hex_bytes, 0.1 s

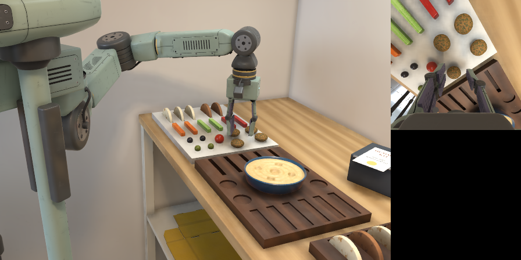R 136 446 1109, 0 100 0, 96 0 -28, 46. Base. Camera 517, 1 38 93, 100 -2 0

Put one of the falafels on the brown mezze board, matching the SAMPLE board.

7DC7F28137FF8048119DB800800800
